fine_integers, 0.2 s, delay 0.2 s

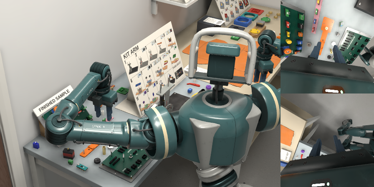R 291 -378 959, 1 0 -100, -98 18 -1, 40. L 343 310 927, 3 -4 -100, -76 -65 0, 40. Base. Camera -1003 693 1935, 78 -31 -54, -37 -93 0
29125,-37796,95884,-20133,24030,-49,4030,34308,31031,92721,28308,-13121,633,4031,0,0,0

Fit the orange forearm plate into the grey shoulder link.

28315,-39102,95891,-18013,25721,-106,4030,34931,32384,90008,28093,-14107,210,4031,-1,-7,1
